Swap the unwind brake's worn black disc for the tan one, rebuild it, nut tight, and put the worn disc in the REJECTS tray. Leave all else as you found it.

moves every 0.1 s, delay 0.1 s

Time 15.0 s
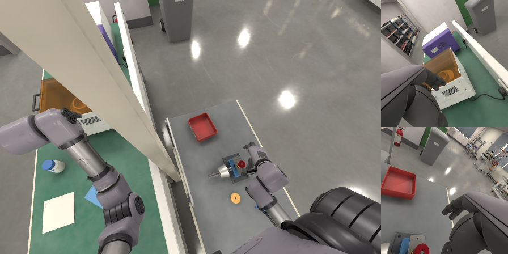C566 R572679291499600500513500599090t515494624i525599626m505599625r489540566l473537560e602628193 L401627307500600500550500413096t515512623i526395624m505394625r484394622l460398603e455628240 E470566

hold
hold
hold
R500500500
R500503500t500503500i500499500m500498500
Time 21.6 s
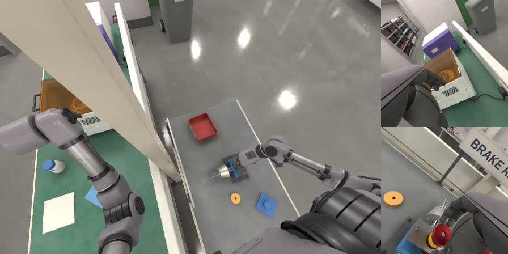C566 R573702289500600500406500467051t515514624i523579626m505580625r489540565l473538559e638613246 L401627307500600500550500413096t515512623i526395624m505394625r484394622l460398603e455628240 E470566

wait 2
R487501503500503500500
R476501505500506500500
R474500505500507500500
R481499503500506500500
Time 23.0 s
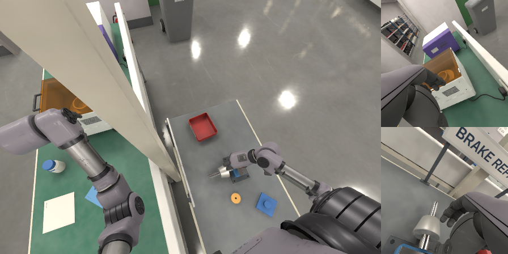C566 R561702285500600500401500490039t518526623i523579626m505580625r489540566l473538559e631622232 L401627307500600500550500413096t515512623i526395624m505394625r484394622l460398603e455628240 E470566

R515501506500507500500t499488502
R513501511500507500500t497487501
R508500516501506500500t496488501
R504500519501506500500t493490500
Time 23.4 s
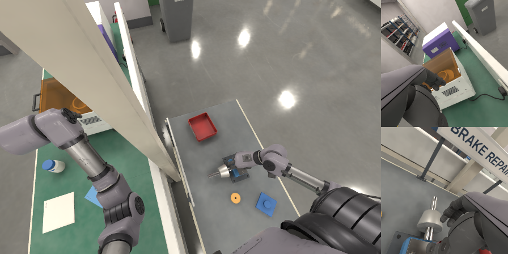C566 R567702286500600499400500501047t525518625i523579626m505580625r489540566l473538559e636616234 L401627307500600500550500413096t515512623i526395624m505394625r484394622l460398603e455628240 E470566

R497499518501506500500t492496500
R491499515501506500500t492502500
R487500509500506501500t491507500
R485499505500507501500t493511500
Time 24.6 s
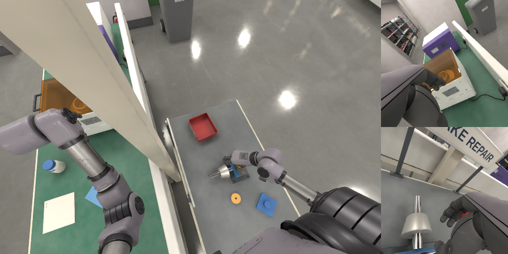C566 R561702289500600500404500529035t515529622i523579626m505580625r489540566l473538559e630622223 L401627307500600500550500413096t515512623i526395624m505394625r484394622l460398603e455628240 E470566

R519502505500506499500t500483502
R517502510501506499500t495481502
R512501516501506499500t490481502
R506500519501506500500t487488501
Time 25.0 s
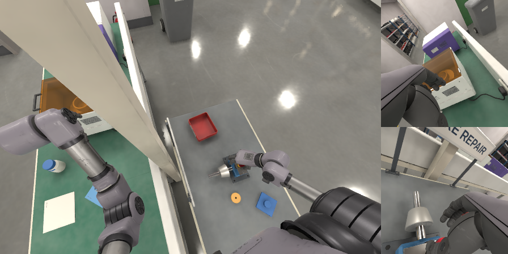C566 R567702289500600499408500538048t527517624i523579626m505580625r489540566l473538559e634617225 L401627307500600500550500413096t515512623i526395624m505394625r484394622l460398603e455628240 E470566

R500500513t492497500
Rt493503500
Rt496506500
Rt497508500
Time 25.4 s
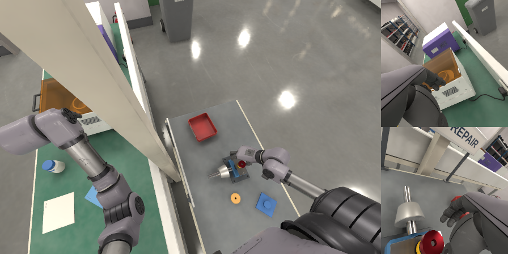C566 R569702294500600500410500543061t514503624i523579626m505580625r489540566l473538559e634617227 L401627307500600500550500413096t515512623i526395624m505394625r484394622l460398603e455628240 E470566

Rt499509500
Rt500510500
Rt502510500
Rt503511499
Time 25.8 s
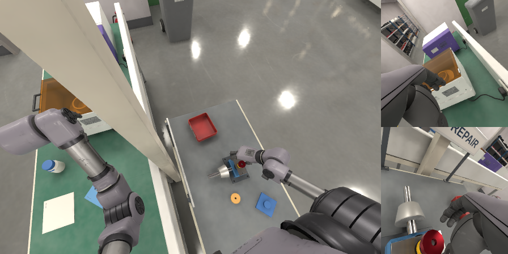C566 R569702294500600500410500543057t511508624i523579626m505580625r489540566l473538559e634617227 L401627307500600500550500413096t515512623i526395624m505394625r484394622l460398603e455628240 E470566

Rt504511499
Rt505511499
R498499500t505511499
Rt506511499
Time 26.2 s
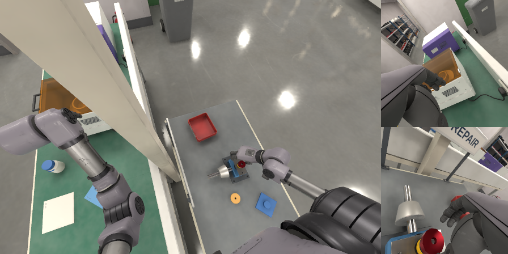C566 R569702294500600500410500543053t511511624i523579626m505580625r489540566l473538559e634617227 L401627307500600500550500413096t515512623i526395624m505394625r484394622l460398603e455628240 E470566

R495499502500502500500t506511500
R492499507500504500500t507512500
R487498509500506501500
R484498507500507501500t508514499
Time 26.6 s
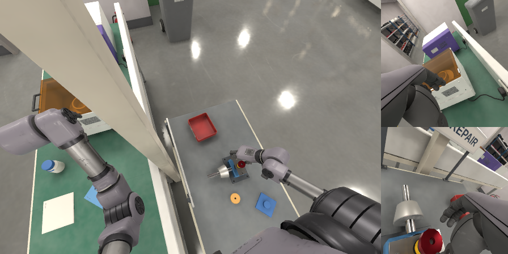C566 R569702295501600500411501545054t512511624i523579626m505580625r489540566l473538559e633618227 L401627307500600500550500413096t515512623i526395624m505394625r484394622l460398603e454628240 E470566

R483499500499508501500
R485500493499508500500t510509499
R492502488500507500500t508501500
R497501487500507500500t504496501
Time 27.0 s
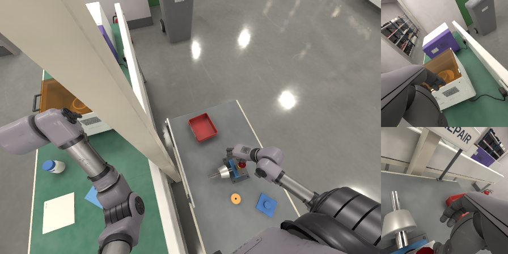C566 R563701297500600500415500553038t517526623i523579626m505580625r489540566l473538559e626625222 L401627307500600500550500413096t515512623i526395624m505394625r484394622l460398603e455628240 E470566

R502501487500507500500t502492502
R506501488500507500500t499490502
R511501491500506499500t497488502
R515501494500506499500t495487501
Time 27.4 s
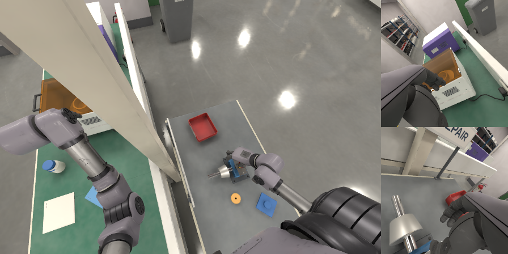C566 R562701292499600500421499561040t522525624i523579626m505580625r489540566l473538559e623625214 L401627307500600500550500413096t515512623i526395624m505394625r484394622l460398603e455628240 E470566

R517501500500506500500t494486501
R517500506500506500500t493487500
R514500513501506500500t492491500
R509499516501506500500t491498499
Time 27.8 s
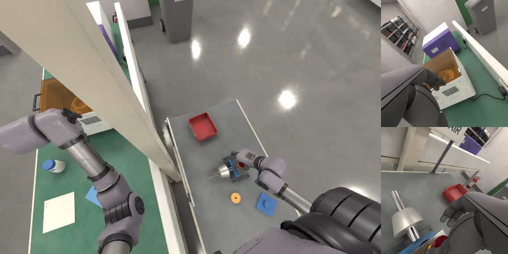C566 R568702291500600499427500569055t521510625i523579626m505580625r489540566l473538559e627621214 L401627307500600500550500413096t515512623i526395624m505394625r484394622l460398603e455628240 E470566

R503499516500506500500t492503499
R497499516500506500500t494507499
R492500513500506500500t497509500
R488500508500506500500t500510500
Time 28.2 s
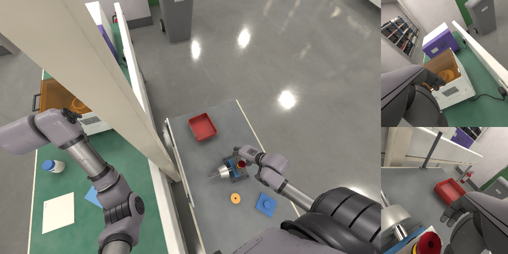C566 R570701297500600500434500575059t511505624i523579626m505580625r489540566l473538559e628622217 L401627307500600500550500413096t515512623i526395624m505394625r484394622l460398603e455628240 E470566

R487500502500506500500t504510501
R486500497500507500500t507508501
R489500491500507500500
R494501486500507500500t508498501
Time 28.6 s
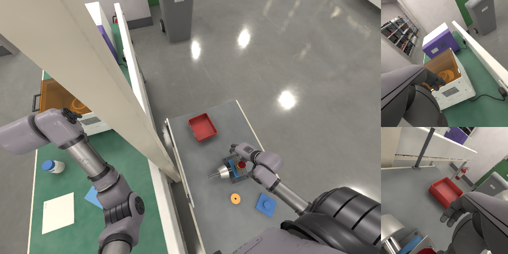C566 R566701300500600500440500580044t508520623i523579626m505580625r489540566l473538559e620628214 L401627307500600500550500413096t515512623i526395624m505394625r484394622l460398603e455628240 E470566

R500501485500507500500t505494501
R505501486500507499500t503491501
R511502487499506499500t501487501
R516502490499506500500t497486501
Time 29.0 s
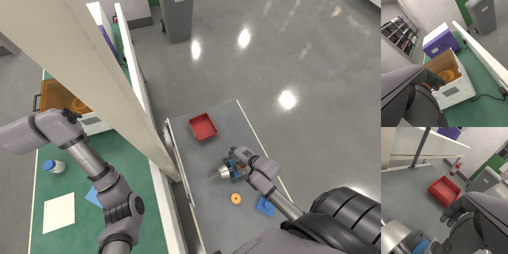C566 R564701295500600501449499586040t520525624i523579626m505580625r489540566l473538559e614629206 L401627307500600500550500413096t515512623i526395624m505394625r484394622l460398603e455628240 E470566

R519501496500506500500t494486500
R518501503500506499500t494492500
R513500509500506499500t493499499
R509500512500506500500t495503500
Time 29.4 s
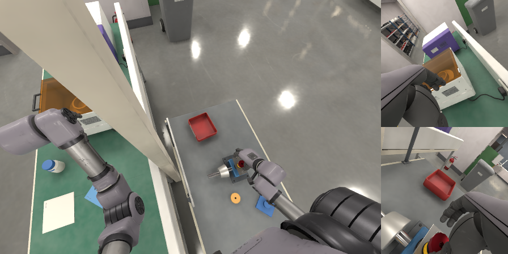C566 R570701293500600500457500590058t518506624i523579626m505580625r489540566l473538559e619625205 L401627307500600500550500413096t515512623i526395624m505394625r484394622l460398603e455628240 E470566

R505500514501506500500t496507500
R500500515501506500500t499509500
R500500516500505500500t501510500
R508500517t504510500
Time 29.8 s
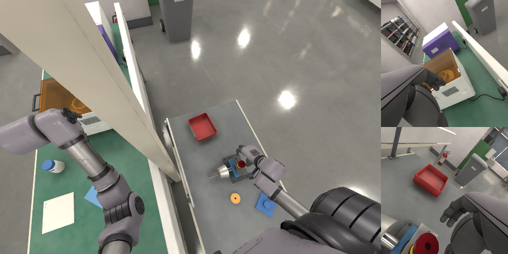C566 R573701298500600500464500593057t510507624i523579626m505580625r489540566l473538559e620625209 L401627307500600500550500413096t515512623i526395624m505394625r484394622l460398603e455628240 E470566

R514500508t505507500
R516500490t503502501
R508500476t502499501
R498500473
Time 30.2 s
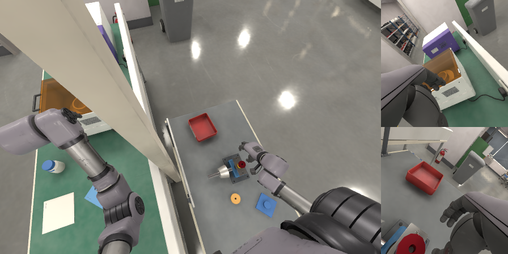C566 R578701300500600500467500594048t514517624i523579626m505580625r489540566l473538559e626622214 L401627307500600500550500413096t515512623i526395624m505394625r484394622l460398603e455628240 E470566

R489500476t500498500
R482500480
R483499487
hold
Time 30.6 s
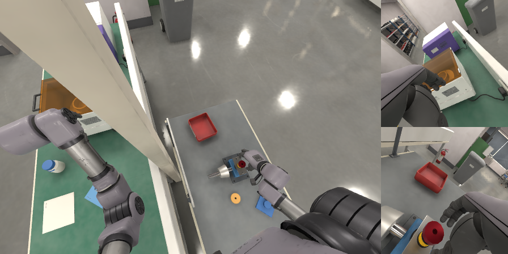C566 R574701290500600500467500594050t515514625i523579626m505580625r489540566l473538559e620622202 L401627307500600500550500413096t515512623i526395624m505394625r484394622l460398603e455628240 E470566

hold
hold
hold
R501501511
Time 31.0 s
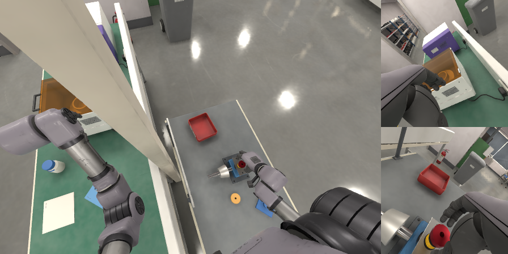C566 R572701289500600500467500594050t515514625i523579626m505580625r489540566l473538559e616623200 L401627307500600500550500413096t515512623i526395624m505394625r484394622l460398603e455628240 E470566

R503503522
R503502524
R501500518t501504500
R495500515t503509500
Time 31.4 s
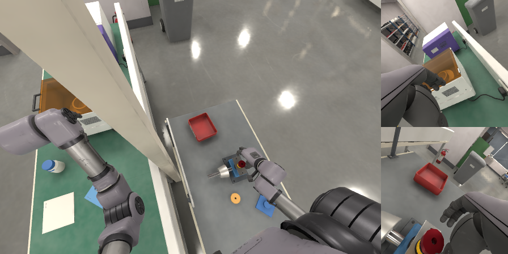C566 R574701295500600499467501594057t513507624i523579626m505580625r489540566l473538559e619625206 L401627307500600500550500413096t515512623i526395624m505394625r484394622l460398603e455628240 E470566

R489500513t504510500
R485500507t507510500
R483500501t509507500
R484501494t509500501
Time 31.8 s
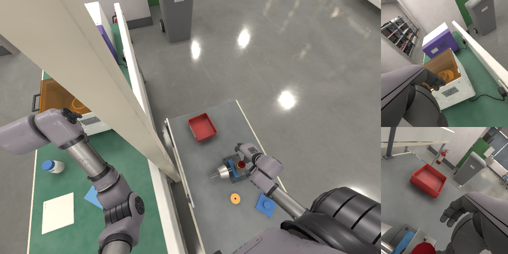C566 R571701301501600500466500594046t510519624i523579626m505580625r489540566l473538559e617629210 L401627307500600500550500413096t515512623i526395624m505394625r484394622l460398603e455628240 E470566

R488501489t506495501
R494501486500501500500t503492501
R499501484t500490501
R505501485t497489501
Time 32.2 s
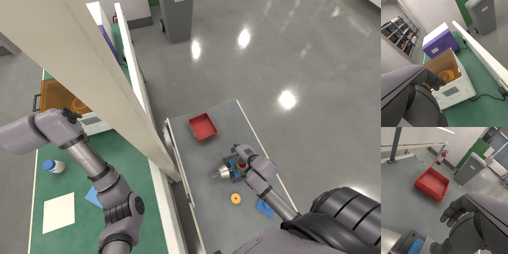C566 R566701298500600500467500594041t521523624i523579626m505580625r489540566l473538559e610632205 L401627307500600500550500413096t515512623i526395624m505394625r484394622l460398603e455628240 E470566

R510501487t495489501
R514501492t494491500
R516501498
R514500505t493501499
